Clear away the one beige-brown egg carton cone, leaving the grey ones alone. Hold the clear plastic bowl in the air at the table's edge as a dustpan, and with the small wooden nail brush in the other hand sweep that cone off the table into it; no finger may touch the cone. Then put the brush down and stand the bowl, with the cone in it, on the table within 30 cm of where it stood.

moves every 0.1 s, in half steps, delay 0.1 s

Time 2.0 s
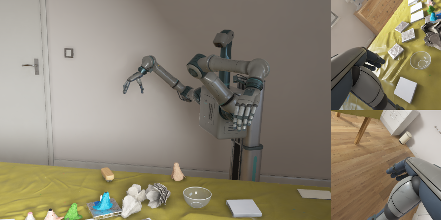C513 R450598801500600500404500471093t515490622i521603619m504605623r487605619l472601598e541602816 L572580553500600500552500586093t515510622i521397619m504395623r487394619l472398598e540537642

hold
Lt500502500i500498499m500499500
Lt500509498i500490495m500494497r500497499l500499500
Lt498518493i500480488m500485491r500491495l499494496
Lt500522487i500476482m500479485r500480487l499489492
Lt502519486i500484486m500480485r500480485l498483485
Lt500510489i500492490m500489490r500485488l498485484
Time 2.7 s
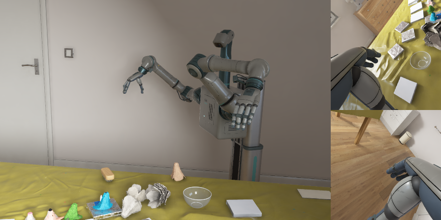C513 R450598801500600500404500471093t515490622i521603619m504605623r487605619l472601598e541602816 L572580553500600500552500586093t514530613i521374606m504377612r487380611l471391593e540537642

Lt500504494m500494493r500494494
Lr500495495
Lm500498498l499497496
Rt500498500i500502499
Rt500491498i500510495m500506497r500503499
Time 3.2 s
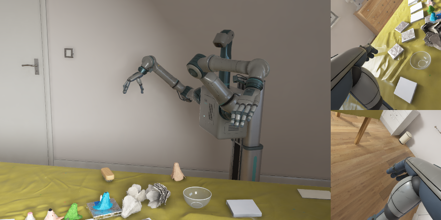C513 R450598801500600500404500471093t515490622i521603619m504605623r487605619l472601598e541602816 L572580553500600500552500586093t515537605i521370599m504368603r487368600l469377578e540537642

Rt499482493i500519489m500511493r500507496l499506496
Rt500478487i500522484m500518488r500519488l498513490
Rt501481485i500519483m500518486r500520485l497519482
Rt499490490i500510489m500512490r500517487l497517482
Rt500496494m500510491r500507493
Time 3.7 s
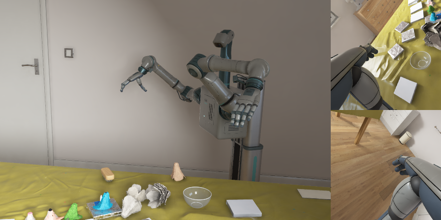C513 R450598801500600500404500471093t515465608i521629601m504625609r487625607l469617585e541602816 L572580553500600500552500586093t515537605i521370599m504368603r487367600l468376577e540537642

Ri500500499r500505494
Rr500503496l500501498 Lm500501501r500501500
R502502493501496502500 L497506497503500503500
R503504482505490503500 L492516491504500507500t500499500i500502501r500502502l500501502
R504504468509482508500m500499500 L484534482509500514500t500498502
